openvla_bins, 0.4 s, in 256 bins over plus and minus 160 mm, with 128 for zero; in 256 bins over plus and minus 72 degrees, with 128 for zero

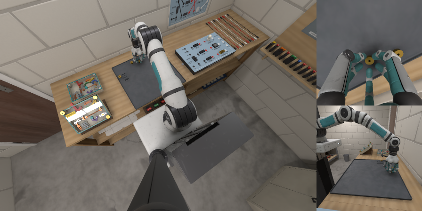R -181 -440 1016, 0 36 93, -52 -79 31, 34, tips 0 -25 146, 24 -8 147, 14 20 147, -15 20 147, -24 -8 147. Base. Camera 825, 0 -36 -93

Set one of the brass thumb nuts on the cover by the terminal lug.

128 133 138 128 128 128 54 128 128 128 128 128 128 128 128 128 128 128 128 128 128 128 128 128 128
